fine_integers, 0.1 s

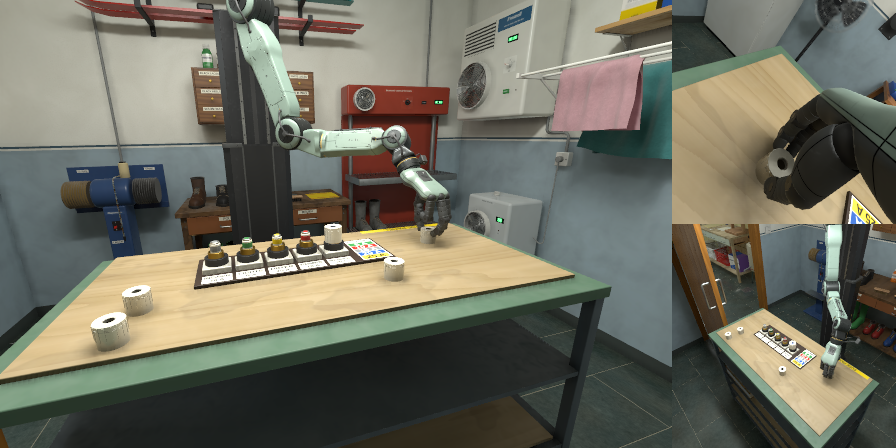R 528 389 50, 0 0 -100, 98 21 0, 36, tips 19 26 149, 31 81 151, 8 82 150, -13 48 79. Base. Camera 1236 -121 300, -91 31 -27, 32 95 -2
52795,38931,5038,-19690,-24453,31,3613,1949,2650,14890,3056,8109,15061,830,8237,15047,-1307,4822,7949,0,0,0

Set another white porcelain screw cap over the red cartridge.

52787,38926,5017,-19689,-24452,37,2042,2049,3750,14690,3056,7709,14861,830,7937,14847,-1307,4922,7649,-10,0,0
